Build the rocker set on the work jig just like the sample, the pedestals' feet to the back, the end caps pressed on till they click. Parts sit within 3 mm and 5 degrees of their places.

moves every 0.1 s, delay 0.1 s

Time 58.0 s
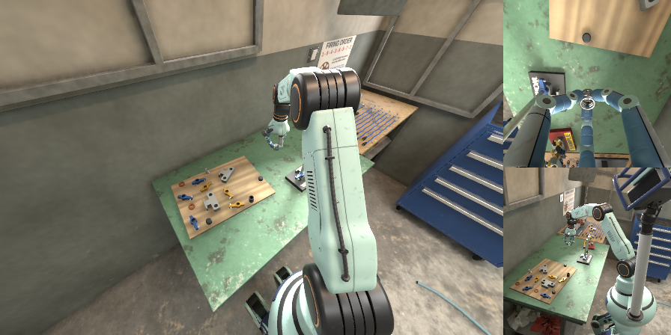C547 R533629413500600501479499598017t500485646i514508646m484509646e534536331 E463547

R546467479
R544468479
R541470481499500500500
R533477485
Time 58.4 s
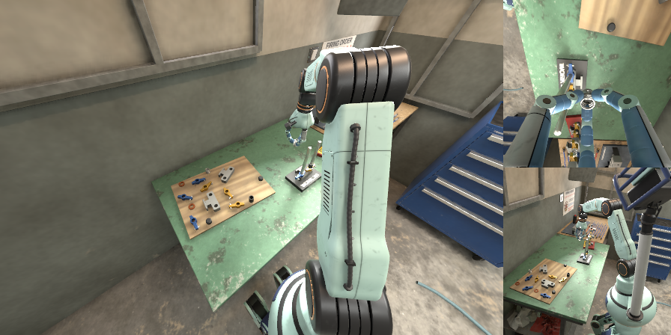C547 R553614404500600501479499598017t500485646i514508646m484509646e541526320 E463547

R523484491
R511492496
R503498499
hold
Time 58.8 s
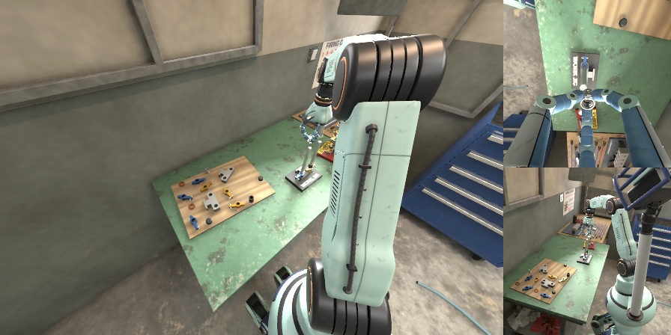C547 R563607399500600501479499598017t500485646i514508646m484509646e544524316 E463547

hold
R503510497500500499500
R505519495i490495495
R503519496
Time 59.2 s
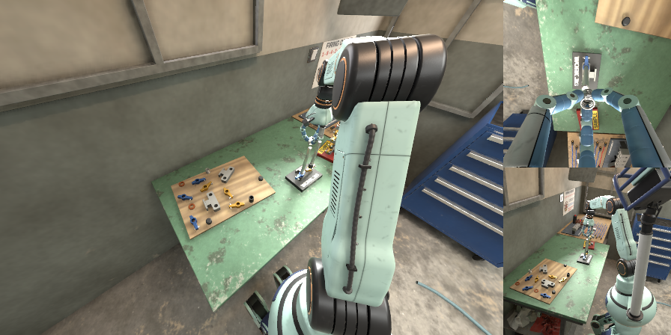C547 R564610398501600500479500598017t500485646i514508646m484509646e544524316 E463547

R501514499
R500508500t500505497i493496497m508495496
hold
hold
